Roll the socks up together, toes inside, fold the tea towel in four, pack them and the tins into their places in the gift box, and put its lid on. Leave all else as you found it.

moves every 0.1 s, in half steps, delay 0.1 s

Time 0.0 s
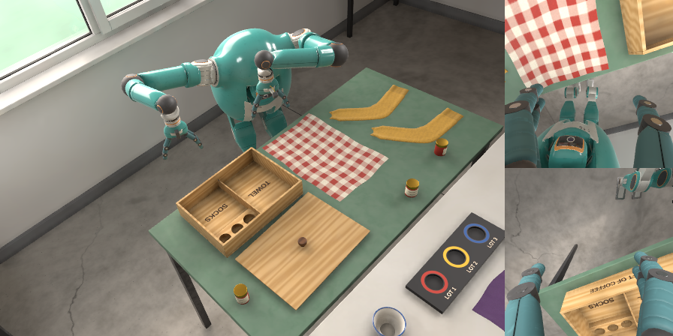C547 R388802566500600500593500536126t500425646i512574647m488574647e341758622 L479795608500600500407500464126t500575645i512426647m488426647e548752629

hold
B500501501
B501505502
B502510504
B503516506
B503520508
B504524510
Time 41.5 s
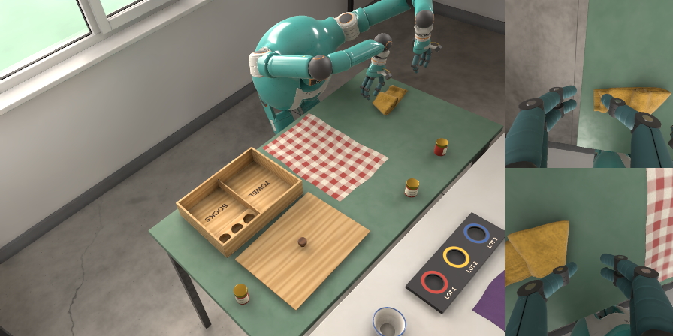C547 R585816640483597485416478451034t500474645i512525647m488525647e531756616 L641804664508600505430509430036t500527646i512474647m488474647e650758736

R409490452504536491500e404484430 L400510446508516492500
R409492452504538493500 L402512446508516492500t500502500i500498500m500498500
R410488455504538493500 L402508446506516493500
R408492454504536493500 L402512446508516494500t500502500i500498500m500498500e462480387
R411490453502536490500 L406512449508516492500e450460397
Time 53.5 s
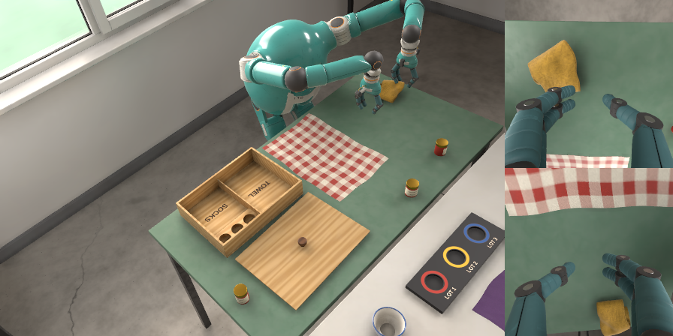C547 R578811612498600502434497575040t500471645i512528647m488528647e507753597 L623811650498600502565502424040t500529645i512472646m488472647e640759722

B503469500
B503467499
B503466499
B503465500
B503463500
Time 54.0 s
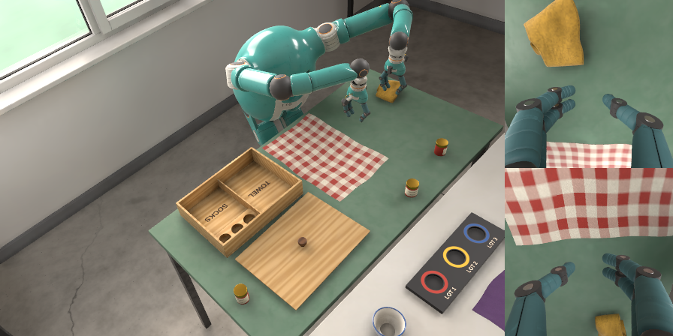C547 R565811602498600502435497576040t500471645i512528647m488528647e493753587 L609811641499600502565502424040t500529645i512472646m488472647e626759712

B503462499
B503462499
B504462500
B504461500
B503461499
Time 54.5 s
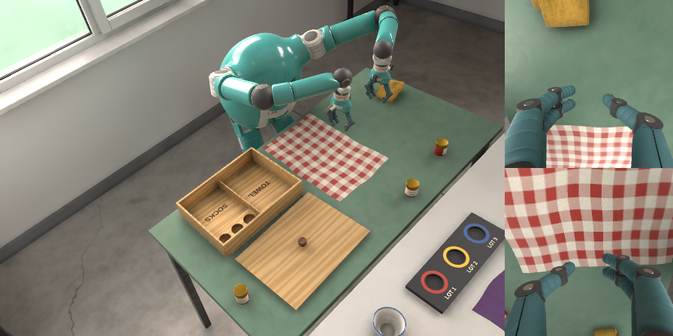C547 R546810589498600502435497576040t500471645i512528647m488528647e476753575 L591811627499600502565502424040t500529645i512472646m488472647e609759700

B503462499
B503463500
B503464500
B503465499
B503466499
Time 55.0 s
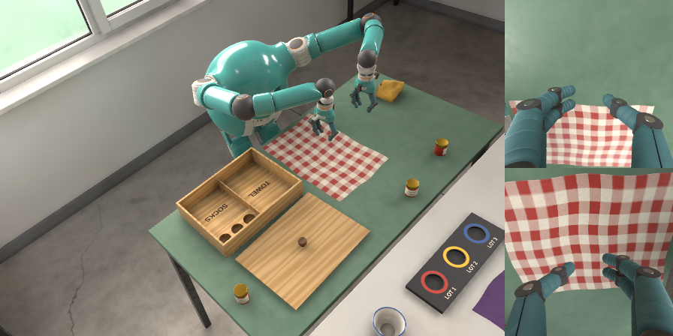C547 R529811577498600502435497576040t500471645i512528647m488528647e458753563 L573811615499600502565502424040t500529645i512472646m488472647e592759688

B503467500
B503470500
B503472500
B502475500
B502477500
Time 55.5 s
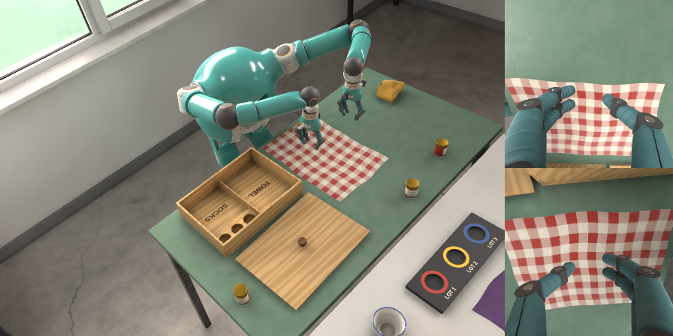C547 R515811567498600502435497576040t500471645i512528647m488528647e444753553 L559811605499600502565502424040t500529645i512472646m488472647e578759678

B502480499
B501482499
B501485500
B501489500
B501492500
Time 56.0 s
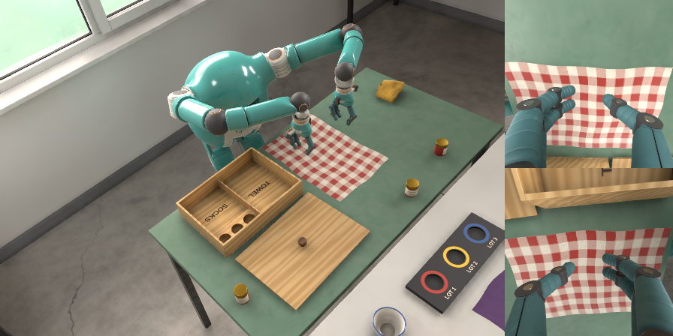C547 R506810561498600502435497576040t500471645i512528647m488528647e435753547 L551811599499600502565502424040t500529645i512472646m488472647e569759671

B500495500
hold
hold
hold
hold
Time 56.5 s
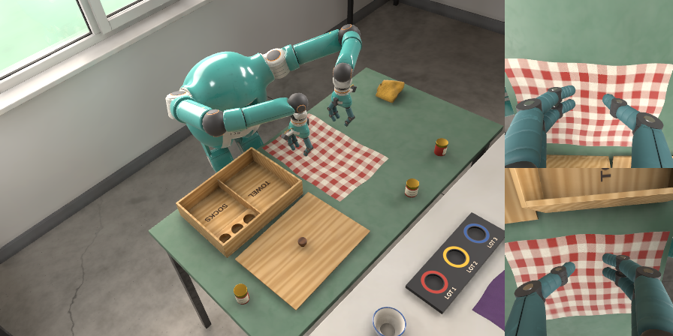C547 R505810561498600502435497576040t500471645i512528647m488528647e433753546 L550811599499600502565502424040t500529645i512472646m488472647e567759670

hold
hold
hold
R503540497 L501540502
R504580491500498500500 L503580505500498500500
R504594491 L502596507500496500500
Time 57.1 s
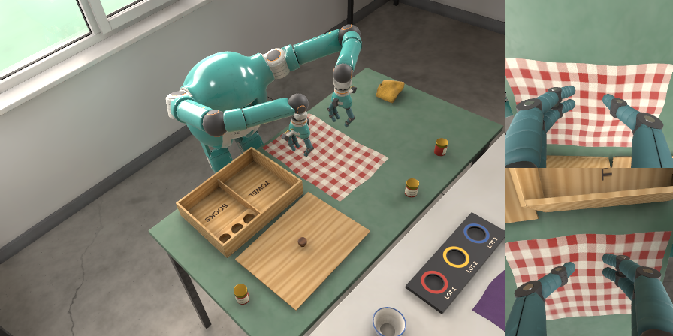C547 R505814560498600502435498576040t500471645i512528647m488528647e433755545 L550814599499600502565502424040t500529645i512472646m488472647e567759670

R504584491500498498500 L502588507
R501564494 L501564504
R500542498 L500542502
R500530500 L500530500
R500524500i500499500 L500524500t500497500i500502500m500503500
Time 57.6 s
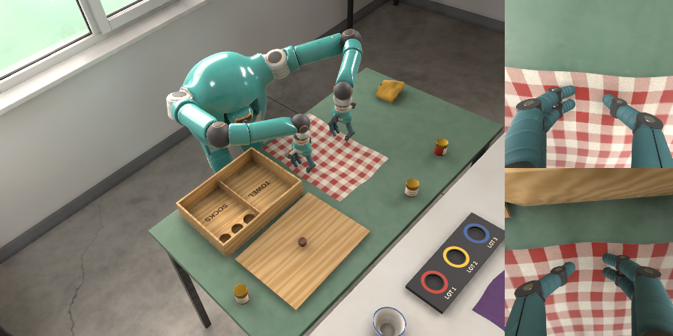C547 R506834558499600502434497575040t500471645i512528647m488528647e434766543 L550834600499600502566502425040t500529645i512472646m488472647e568765671

R500514500t500506499i500495499m500495499 L500514500t500494499i500504499m500505499
R501510502t500503500i500496500m500497500 L498510500t500486496i500511497m500511497
Rt500504500i500495500m500495500 Lt500476491i500518494m500519494
Rt500504499i500496499m500497499 L499508498t500474489i500521493m500521493
R501508502t500515496i500488497m500488497 Lt500480492i500517495m500517495
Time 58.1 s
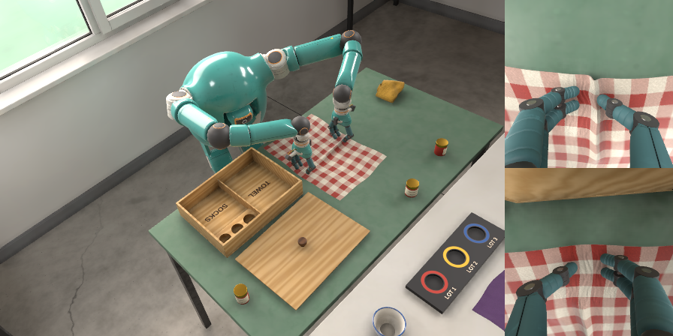C547 R506836559499600502434498575033t500475645i512524646m488525646e434767543 L550837600499600501566502425018t500517642i512481644m488481644e568766670

Rt500525490i500481493m500481493 L499502498t500489496i500512497m500512497
R501506502t500524489i500480493m500480493 Lt500494500i500508499m500508499
R501504502t500518492i500484495m500484495 L499498498t500494499i500507499m500508498
R501500502i500489497m500489497 Lt500494499i500507499
Rt500510497i500489497 L499500498t500492497i500509498m500510497
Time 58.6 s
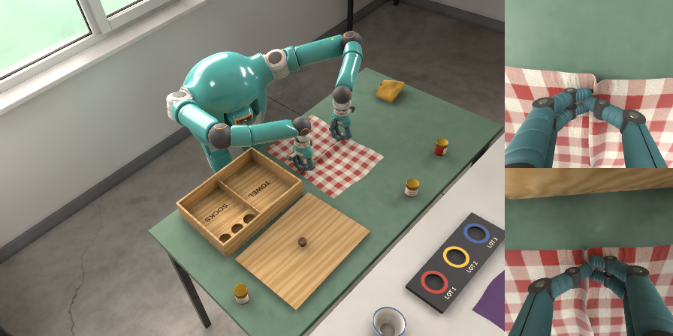C547 R507837559499600502434498575000t500496637i512508641m488507641e435767543 L549837599499600501566502425000t500500638i512496641m488495642e569766670

R502500500t500511496i500488496m500489496 Li500509497
R503502503t500512495m500488496 L497502497t500490495i500511496m500512496
Rt500513494i500487495m500487495 Lt500488494i500512495m500513495
R502502500t500514493i500486494 Lt500487493i500512494m500513494
R502502500m500486494 Lt500507507i500497504m500498504
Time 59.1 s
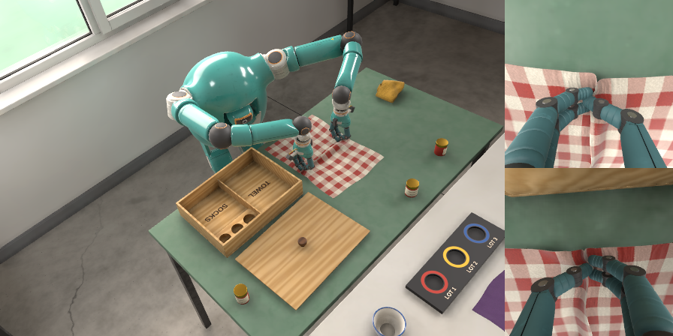C547 R507837560499600502434498575000t500496640i512507643m488506643e436767544 L549837599499600501566502425000t500500639i512498643m488497643e569766669

Rt500515492i500485493 Li500497504
Rm500485493 L498504500t500505505i500498503m500499503
Lt500501503i500501502m500502502
Ri500484493 Lt500499502i500503501m500503501
L500506502
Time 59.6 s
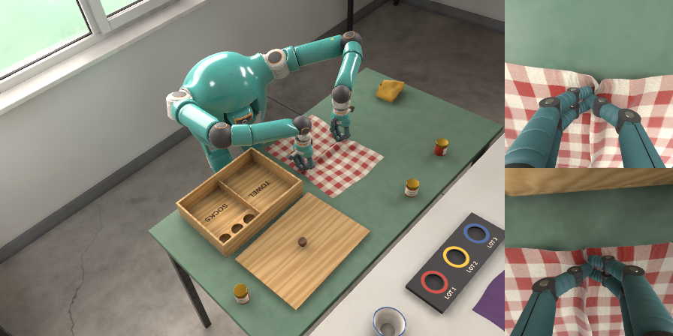C547 R507836560499600502434498575000t500497640i512507644m488506644e436767544 L549836599499600501566502425000t500503644i512497646m488497646e569766669

Rt500516491 L500506502t500499499i500502499m500503498
L500506502t500501499i500500499m500500499
Rm500484492 L501506502t500502500i500499499m500499499
Lt500511501i500489500m500490500
L503504503t500506501i500495500m500495500
Lt500516502i500486501m500486500
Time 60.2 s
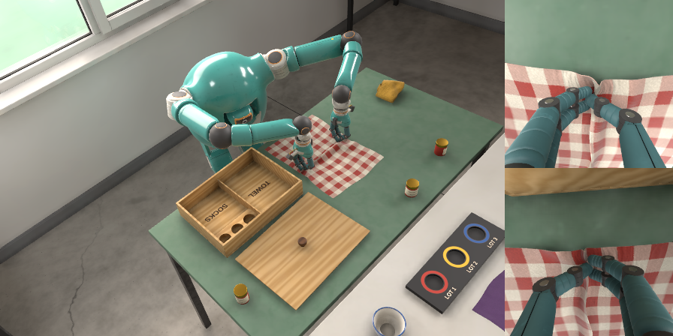C547 R507836560499600502434498575000t500497641i512506644m488506644e436767544 L549836599499600501566502425000t500506644i512495646m488495646e568766669

L503502503t500510502i500491501m500491501
Lt500518502i500483501m500483501
Lt500513502i500488501m500494501
L504502501t500518501i500484500m500491500
Li500488500
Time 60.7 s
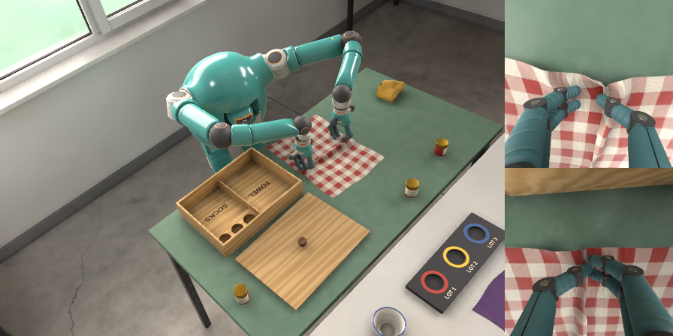C547 R507836560499600502434498575000t500497641i512506644m488506644e436767544 L549836599499600501566502425024t500521645i512479646m488480647e568766670

L503504503t500515500i500489500m500493500
L503504503t500513499i500497500m500494500
L505502503i500501500
Lt500508499i500501500m500501500
Lt500498500m500495500
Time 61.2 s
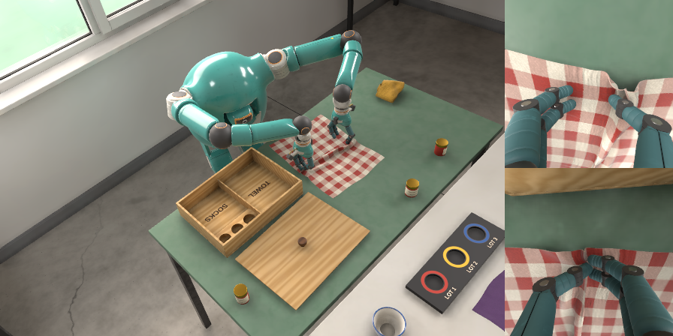C547 R507836560499600502434498575000t500497641i512506644m488506644e436767544 L550836600499600501566502425051t500539645i512469646m488473646e568766670

L502502500t500495501
L502504500t500495501
L502506500t500496501
L500510502t500497500i500502500m500502500
L500512502t500490499i500508499m500509499
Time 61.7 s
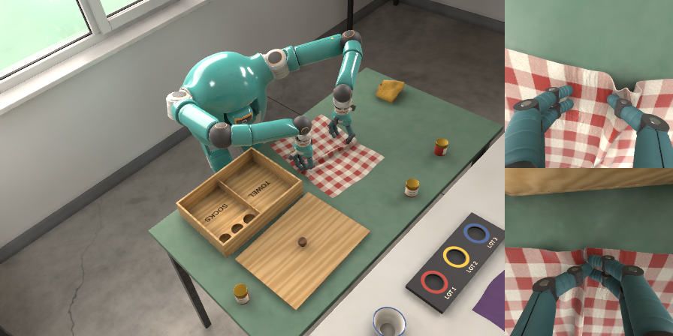C547 R507836560499600502434498575000t500497641i512506644m488506644e436767544 L550836600499600501566501425049t500536645i512469646m488470646e568766671

Lt500480495i500516496m500516496
L500512500t500471490i500523493m500523493
L498512500t500474491i500521494m500521494
L497506497t500483494i500516496m500516496
Lt500492499i500510499m500510499
